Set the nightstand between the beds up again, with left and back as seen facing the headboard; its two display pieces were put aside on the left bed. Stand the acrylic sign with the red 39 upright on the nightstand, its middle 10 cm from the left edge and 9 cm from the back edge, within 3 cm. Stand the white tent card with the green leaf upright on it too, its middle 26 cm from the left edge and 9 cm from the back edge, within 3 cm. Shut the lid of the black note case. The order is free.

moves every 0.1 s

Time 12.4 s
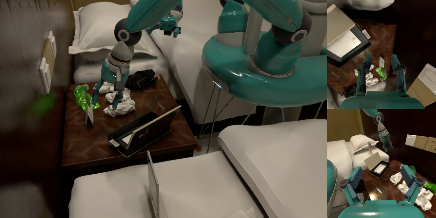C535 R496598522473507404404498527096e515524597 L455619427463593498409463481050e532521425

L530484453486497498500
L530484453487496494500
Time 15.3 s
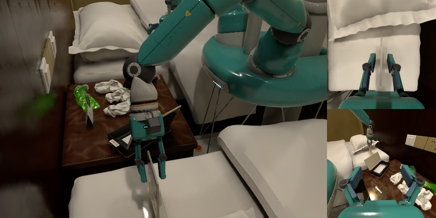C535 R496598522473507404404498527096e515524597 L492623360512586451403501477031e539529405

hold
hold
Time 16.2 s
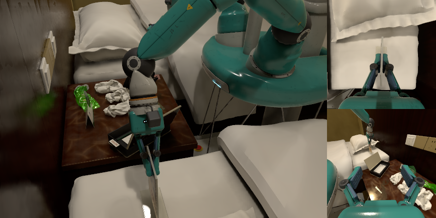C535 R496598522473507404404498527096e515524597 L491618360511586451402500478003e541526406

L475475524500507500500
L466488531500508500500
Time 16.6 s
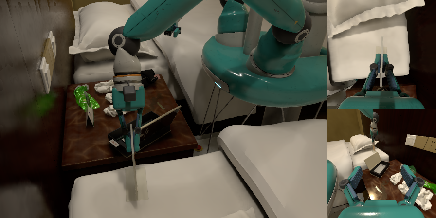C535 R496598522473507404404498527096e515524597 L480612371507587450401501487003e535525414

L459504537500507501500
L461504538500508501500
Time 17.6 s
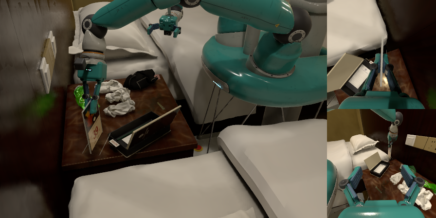C535 R496598522473507404404498527096e515524597 L444618420492586450401501517003e515541443

L479510546500507501500
L481517537500507501500
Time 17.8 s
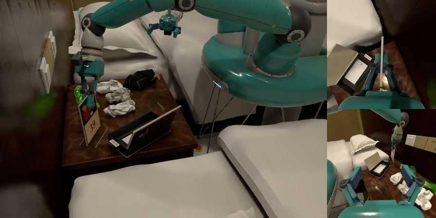C535 R496598522473507404404498527096e515524597 L439621430489586451403501522003e513546449

L484523526500506501500
L490525514
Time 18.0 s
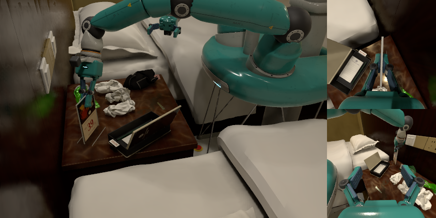C535 R496598522473507404404498527096e515524597 L436624436487586451403501526003e511553454

L496521506
L499511501
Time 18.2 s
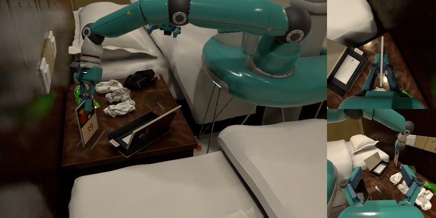C535 R496598522473507404404498527096e515524597 L434631438486586451404500527003e510558456

hold
hold
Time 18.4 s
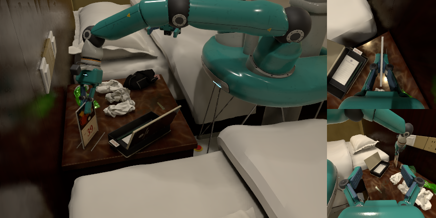C535 R496598522473507404404498527096e515524597 L434632438486586451404500527003e510558456

hold
L501500500
L501502500
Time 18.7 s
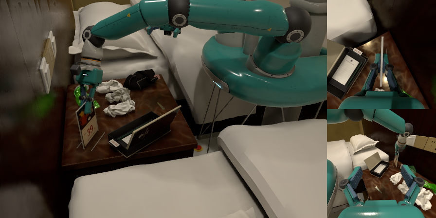C535 R496598522473507404404498527096e515524597 L434632438486586451404500527003e510558456

L501504500
L500504500
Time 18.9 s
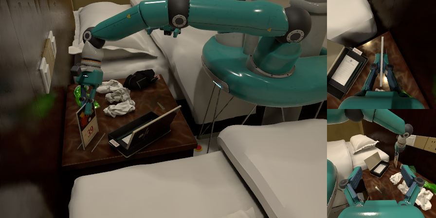C535 R496598522473507404404498527096e515524597 L434633438486586451404500527003e510559456

L500504500
L500498500
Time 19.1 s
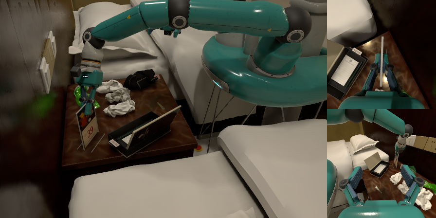C535 R496598522473507404404498527096e515524597 L434633438486586451404500527003e510560456

hold
hold
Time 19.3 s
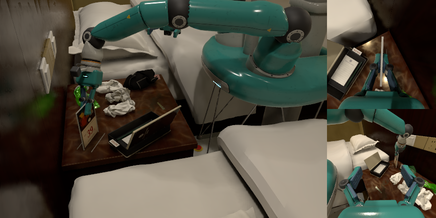C535 R496598522473507404404498527096e515524597 L434633438486586451404500527003e510559456

hold
hold
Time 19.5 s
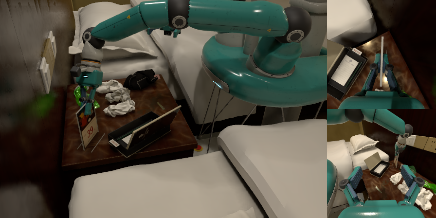C535 R496598522473507404404498527096e515524597 L434633438486586451404500527003e510560456

hold
L501499500500500500528
hold
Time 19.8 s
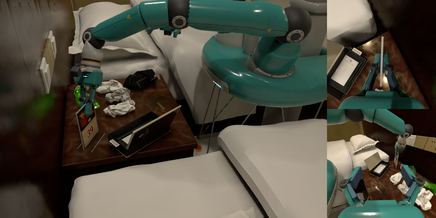C535 R496598522473507404404498527096e515524597 L434633438486586451404500527003e510559456

hold
hold
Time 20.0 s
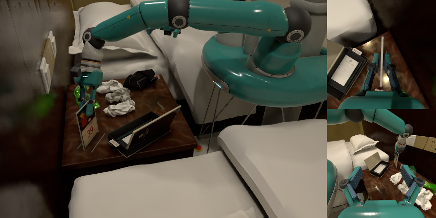C535 R496598522473507404404498527096e515524597 L434633438486586451404500527013e510559456

hold
hold
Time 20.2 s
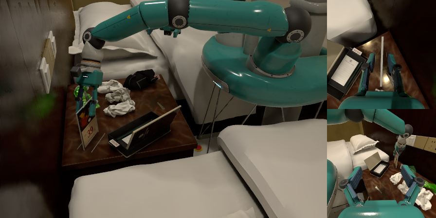C535 R496598522473507404404498527096e515524597 L434633438486586451404500527034e510559456

hold
hold
L503486508500500500506
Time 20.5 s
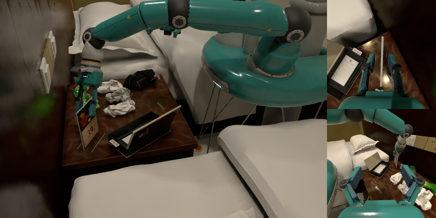C535 R496598522473507404404498527096e515524597 L434633438486586451404500527034e510559456

L505473515500500500516
L510460520
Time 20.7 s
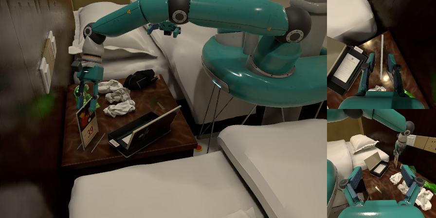C535 R496598522473507404404498527096e515524597 L435628441486586451404500527035e510554457

L517458519500501499514
L527468510501505498500
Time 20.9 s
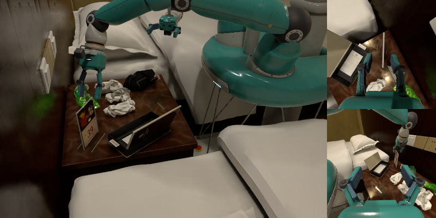C535 R496598522473507404404498527096e515524597 L439620445486586451404500528050e513545457

L537483500502508497500
L544492492502510496500
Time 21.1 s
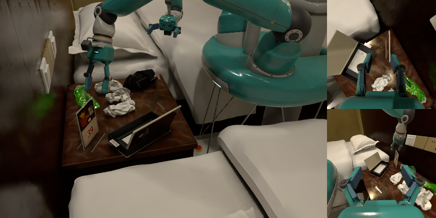C535 R496598522473507404404498527096e515524597 L446616445485587453406502534049e517533454

L550496488502511496500
L554498486502512495500
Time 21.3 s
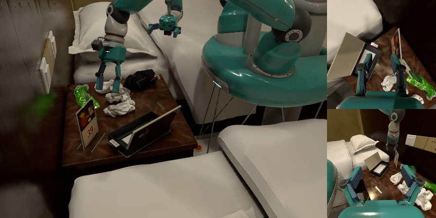C535 R496598522473507404404498527096e515524597 L456615443483588455409504542049e523524449

L555498485502512495497
L555498485502512495500
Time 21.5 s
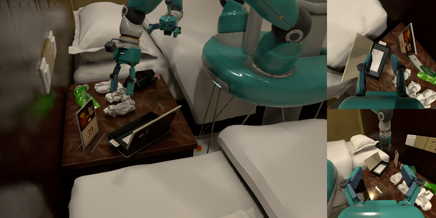C535 R496598522473507404404498527096e515524597 L468615440482589458414506550049e529516443

L555499484502511495500
L551503484502511496500
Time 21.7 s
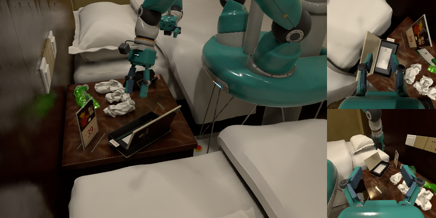C535 R496598522473507404404498527096e515524597 L480615436481590461418508557046e536510438

L544511483502512496500
L534518483502511495500
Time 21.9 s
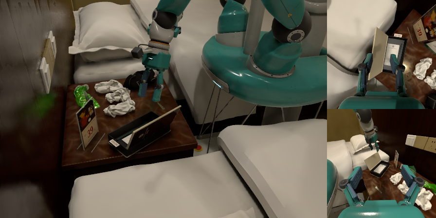C535 R496598522473507404404498527096e515524597 L489617432480591464424509565046e541507434

L520521485501509496500
L510518490501506498497
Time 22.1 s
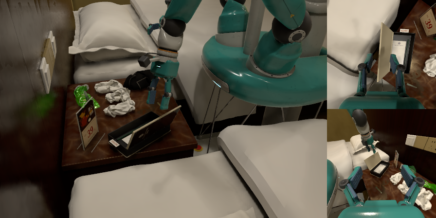C535 R496598522473507404404498527096e515524597 L494622429480592466429510570046e541508430

L504509496501502499497
L501501499500500499497
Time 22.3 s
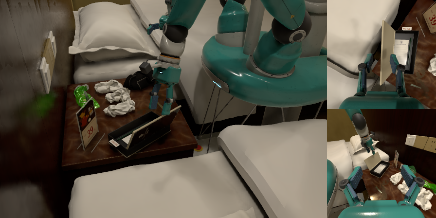C535 R496598522473507404404498527096e515524597 L495624428480592467431510572045e541509428

hold
hold
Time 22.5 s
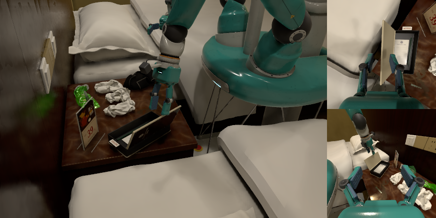C535 R496598522473507404404498527096e515524597 L495624428480592467431511572043e541510429

hold
hold
L500509499500500501500
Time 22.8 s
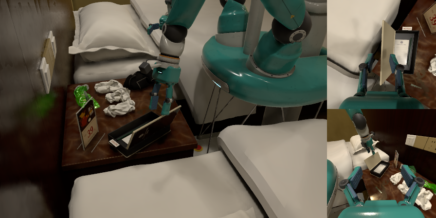C535 R496598522473507404404498527096e515524597 L495624428480592467431511572043e540510429

L500519499501500502500
L499524501501500502500
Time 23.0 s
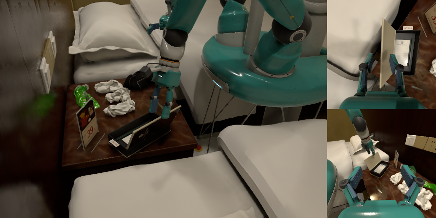C535 R496598522473507404404498527096e515524597 L495628428479592468431510572043e538512428

L497521504500500501497
L491509509499500499500
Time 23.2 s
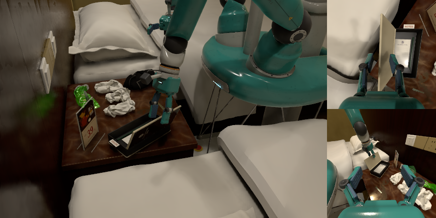C535 R496598522473507404404498527096e515524597 L494634428479592468431509572043e534516428

L484495515497500497488
L480489520495500495500
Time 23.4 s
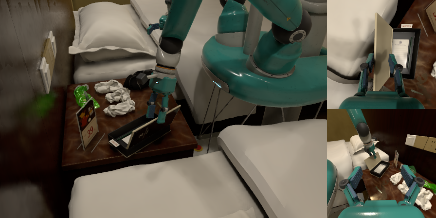C535 R496598522473507404404498527096e515524597 L491633431481592466431512571035e532517431

L479490522492500493493
L480496521490500490500
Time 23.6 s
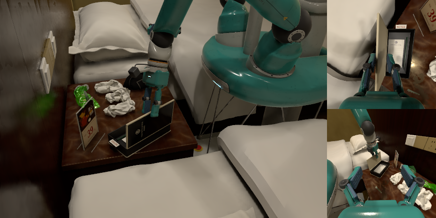C535 R496598522473507404404498527096e515524597 L486631436485591461432519570028e529518438

L480502521489500488500
L480509521488500489500
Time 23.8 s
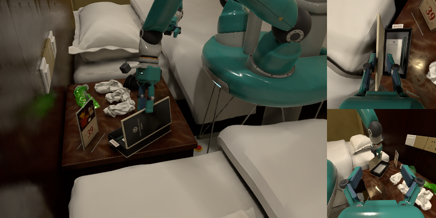C535 R496598522473507404404498527096e515524597 L482632440493588453434531568028e524523445

L480514521488500490500
L482517519489500490500
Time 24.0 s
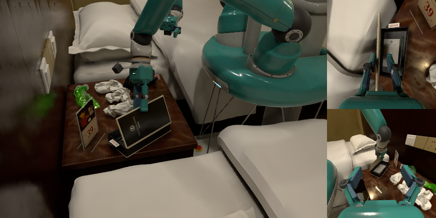C535 R496598522473507404404498527096e515524597 L478635445500584446437542565028e518531453

L484519516490500490500
L487520513491500491500
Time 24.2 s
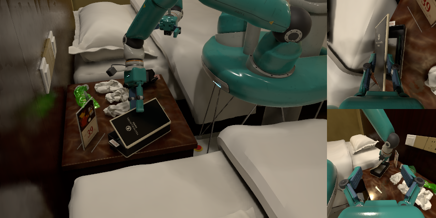C535 R496598522473507404404498527096e515524597 L474639449507579439440552561028e514541459

L490519510493500493500
L493516507495501496500
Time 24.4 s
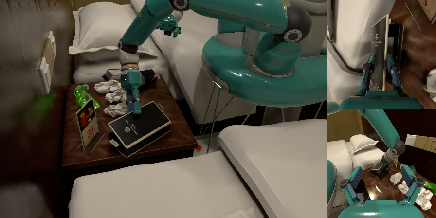C535 R496598522473507404404498527096e515524597 L472644451511575435443559558028e512550464

L495513505497501498500
L497510504
